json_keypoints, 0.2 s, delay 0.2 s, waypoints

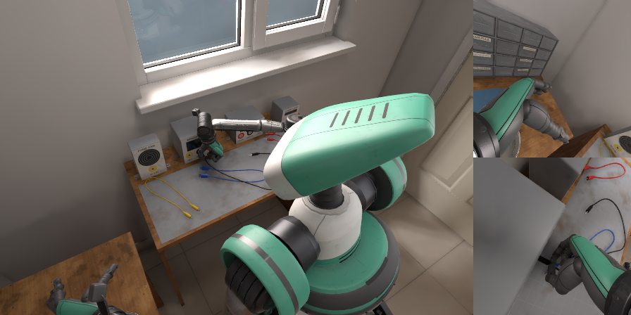R 620 -41 798, 21 43 -88, -22 -85 -47, 0, tips 17 37 107, 19 52 108, 6 45 64, -10 42 56, -22 42 51. L 346 484 1005, 80 -38 -46, -41 -91 5, 96, tips 15 12 123, 21 -106 124, 4 -106 125, -13 -107 122, -28 -104 102. Base. Camera -48 397 1648, 51 -47 -73, -67 -75 2
{"right": {"points": [594.9, -93.0, 903.5, 622.0, -32.6, 802.9, 617.7, -49.7, 793.5], "thumb": [17.3, 36.7, 106.8], "index": [18.9, 52.3, 108.4], "middle": [6.4, 44.8, 63.5], "ring": [-10.0, 42.5, 56.1], "little": [-22.0, 41.6, 50.9]}, "left": {"points": [249.5, 530.0, 1060.3, 322.0, 431.0, 1008.2, 369.3, 536.7, 1002.3], "thumb": [15.0, 12.0, 123.1], "index": [21.1, -105.6, 124.2], "middle": [4.0, -106.2, 125.3], "ring": [-12.6, -106.9, 121.5], "little": [-28.1, -104.4, 102.2]}, "base": [0.0, 0.0, 0.000]}

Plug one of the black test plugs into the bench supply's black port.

{"right": {"points": [601.5, -93.7, 903.5, 629.2, -33.6, 802.9, 624.9, -50.7, 793.5], "thumb": [18.3, 42.1, 104.3], "index": [20.0, 47.4, 106.1], "middle": [6.4, 44.9, 63.1], "ring": [-10.1, 42.7, 55.9], "little": [-21.5, 41.7, 51.3]}, "left": {"points": [250.0, 529.6, 1060.2, 322.5, 430.7, 1008.1, 369.9, 536.4, 1002.2]}, "base": [-0.1, 0.1, 0.001]}
